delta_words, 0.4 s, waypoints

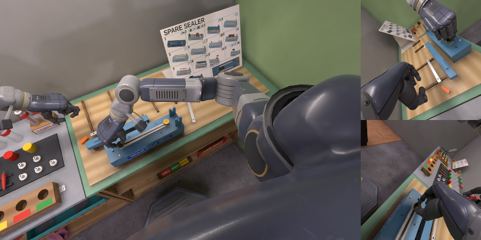R -226 574 232, 1 100 0, -81 1 -59, 0, tips 15 35 124, 16 58 125, 6 44 75, -10 40 66, -21 39 59. L -422 547 320, 0 100 0, -86 0 -50, 8, tips 17 -30 106, 18 -63 107, 7 -43 74, -10 -40 66, -21 -39 59. Base. Head -30 60. Camera 682, 0 87 50, 100 0 0

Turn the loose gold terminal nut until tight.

R left 1 down 4 away 2 cw 47 open 3t501499500i499503500m500500500r500500501l501500500 L away 1 tipaway 0t500500499i500500500m500500500r500500500l500500500 B500500500
